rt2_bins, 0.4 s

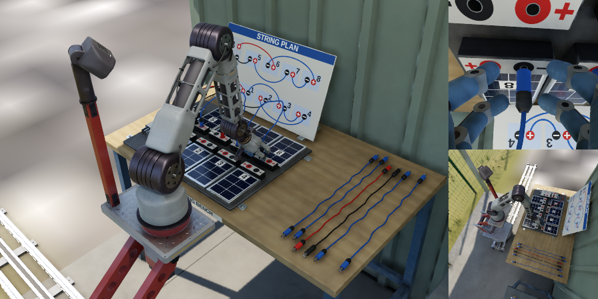R 780 104 79, 58 5 -81, -10 99 -1, 43, tips 18 -29 147, 18 30 147, -18 23 146, -18 -23 146. Camera -415 -1007 1267, 55 60 -58, 71 -70 -6

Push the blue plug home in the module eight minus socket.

0 128 128 137 129 130 128 168 128 128 128 128 128 128 128 128 128 128 128 128
